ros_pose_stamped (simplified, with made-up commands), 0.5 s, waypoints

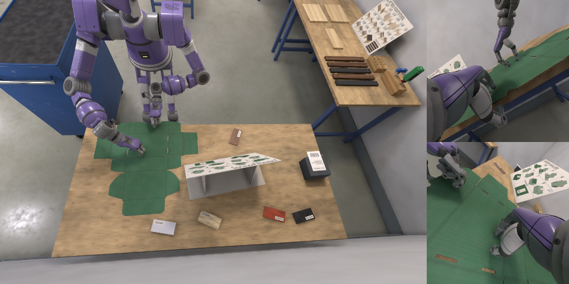R 552 -52 18, 10 -1 -99, 17 99 1, 26, tips 15 26 125, 21 66 125, 4 68 126, -12 68 122. L 381 37 -7, 50 0 -87, -87 0 -50, 27, tips 16 -18 106, 16 -76 107, 6 -44 74, -10 -40 66. Base. Camera 1019 259 1039, -44 10 -89, 8 99 8
right_pose: {position: {x: 0.5517, y: -0.0518, z: 0.0183}, orientation: {x: 0.086, y: 0.995, z: -0.001, w: 0.052}}
right_gripper: {position: 0.0261}
right_thumb: {thumb_x: 0.0152, thumb_y: 0.0258, thumb_z: 0.1247}
right_index: {index_x: 0.0211, index_y: 0.0662, index_z: 0.1253}
right_middle: {middle_x: 0.0038, middle_y: 0.0677, middle_z: 0.1256}
right_ring: {ring_x: -0.0124, ring_y: 0.0683, ring_z: 0.1217}
left_pose: {position: {x: 0.3812, y: 0.0373, z: -0.0074}, orientation: {x: -0.683, y: 0.683, z: -0.183, w: 0.182}}
left_gripper: {position: 0.0269}
left_thumb: {thumb_x: 0.0159, thumb_y: -0.0179, thumb_z: 0.1062}
left_index: {index_x: 0.0163, index_y: -0.0756, index_z: 0.1073}
left_middle: {middle_x: 0.0060, middle_y: -0.0440, middle_z: 0.0744}
left_ring: {ring_x: -0.0102, ring_y: -0.0400, ring_z: 0.0665}
base: {forward: 0.0000, left: 0.0000, turn_left: 0.000}

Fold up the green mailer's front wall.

right_pose: {position: {x: 0.5511, y: -0.0532, z: 0.0011}, orientation: {x: 0.085, y: 0.995, z: -0.005, w: 0.050}}
right_gripper: {position: 0.0278}
right_thumb: {thumb_x: 0.0142, thumb_y: 0.0299, thumb_z: 0.1237}
right_index: {index_x: 0.0212, index_y: 0.0766, index_z: 0.1268}
right_middle: {middle_x: 0.0039, middle_y: 0.0679, middle_z: 0.1257}
left_pose: {position: {x: 0.4002, y: 0.0378, z: -0.0084}, orientation: {x: -0.684, y: 0.683, z: -0.182, w: 0.181}}
left_gripper: {position: 0.0264}
left_thumb: {thumb_x: 0.0158, thumb_y: -0.0181, thumb_z: 0.1059}
left_index: {index_x: 0.0155, index_y: -0.0756, index_z: 0.1071}
left_middle: {middle_x: 0.0061, middle_y: -0.0441, middle_z: 0.0744}
left_ring: {ring_x: -0.0102, ring_y: -0.0400, ring_z: 0.0666}
base: {forward: 0.0000, left: -0.0001, turn_left: 0.000}
